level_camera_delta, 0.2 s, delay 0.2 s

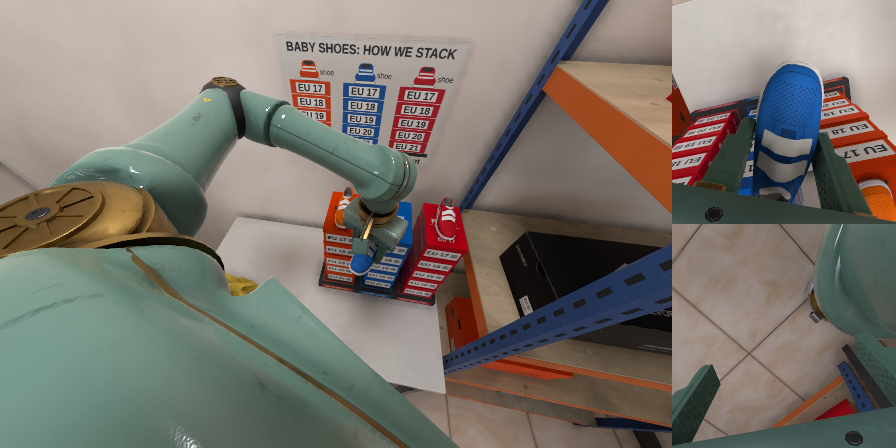R 233 946 -281, 0 100 0, -75 -1 66, 110. L 70 419 268, -1 100 0, -80 0 60, 45. Base. Head 41 50. Camera 1507, 0 77 64, 100 0 0

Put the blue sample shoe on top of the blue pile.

R500500500 L560490579500466499492
